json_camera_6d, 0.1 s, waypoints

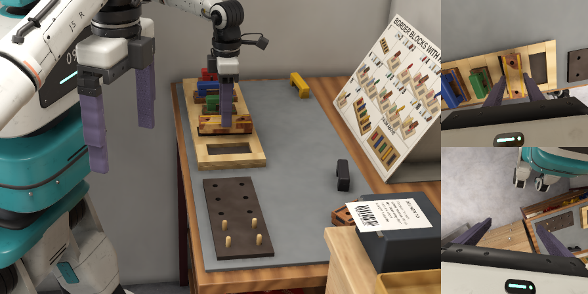R -139 -10 883, -2 86 50, 36 -46 81, 128. L 12 -76 1513, -1 87 49, 8 49 -87, 50. Base. Camera 1591, 2 -87 -50
{"right": {"position": [-0.139, -0.010, 0.883], "rotation": [-0.932, -0.196, 0.305, 0.362, -0.463, 0.809], "gripper": 0.128}, "left": {"position": [0.012, -0.076, 1.513], "rotation": [0.997, -0.029, 0.074, 0.079, 0.492, -0.867], "gripper": 0.050}, "base": [0.000, 0.000, 0.000]}

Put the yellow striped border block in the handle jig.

{"right": {"position": [-0.139, -0.010, 0.883], "rotation": [-0.932, -0.196, 0.305, 0.362, -0.463, 0.809], "gripper": 0.128}, "left": {"position": [0.010, -0.076, 1.523], "rotation": [0.992, -0.047, 0.117, 0.124, 0.497, -0.859], "gripper": 0.040}, "base": [0.000, 0.000, 0.000]}
